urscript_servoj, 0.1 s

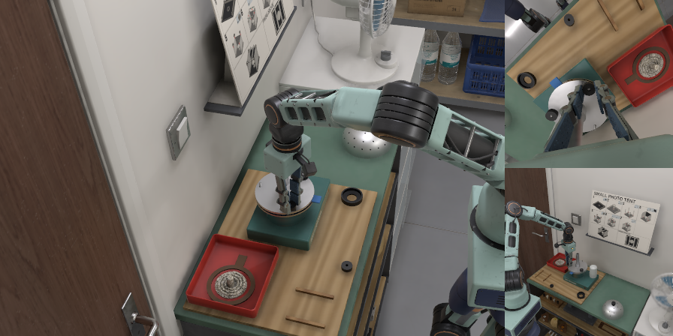R joints -38 45 -60 107 47 58 165, 500 -52 1006, 0 1 -100, 49 87 1, 25. Torso joints 437. Base. Camera 257 1007 2188, 21 -68 -70, -97 -22 -8
servoj([-0.6571, 0.7836, -1.0556, 1.8645, 0.8275, 1.0056, 2.8830])
rq_move(210)
set_torso([0.437])
set_base([0.000, 0.000, 0.0000])

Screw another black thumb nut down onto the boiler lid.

servoj([-0.6578, 0.7852, -1.0560, 1.8622, 0.8263, 1.0082, 2.8926])
rq_move(255)
